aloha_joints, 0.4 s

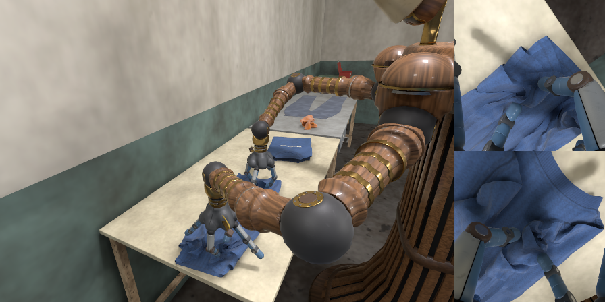R joints 28 92 -111 112 84 -70 -95, 575 -37 844, 0 0 -100, -100 1 0, 47, tips 0 -34 179, 146 0 158, 0 33 179, -146 0 158. L joints 74 85 -106 116 78 -78 -47, 566 411 844, 0 0 -100, 1 100 0, 45, tips 0 33 179, 142 0 161, 0 -32 178, -141 0 162. Torso joints 294. Base. Camera 219 1002 1492, 42 -82 -39, -90 -43 -6
[1.291, 1.485, -1.842, 2.019, 1.367, -1.363, -0.814, 0.23, 0.000, 0.033, 0.179, 0.142, 0.000, 0.161, 0.000, -0.032, 0.178, -0.141, 0.000, 0.162, 0.496, 1.613, -1.936, 1.960, 1.464, -1.213, -1.657, 0.24, 0.000, -0.034, 0.179, 0.146, 0.000, 0.158, 0.000, 0.033, 0.179, -0.146, 0.000, 0.158, 0.294, 0.000, 0.000, 0.000]

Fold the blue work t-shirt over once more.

[1.296, 1.511, -1.799, 2.034, 1.408, -1.391, -0.816, 0.27, 0.000, 0.036, 0.179, 0.146, 0.000, 0.157, 0.000, -0.036, 0.179, -0.145, 0.000, 0.157, 0.507, 1.641, -1.894, 1.973, 1.503, -1.242, -1.667, 0.27, 0.000, -0.036, 0.179, 0.145, 0.000, 0.158, 0.000, 0.036, 0.179, -0.146, 0.000, 0.158, 0.294, 0.000, 0.000, 0.000]
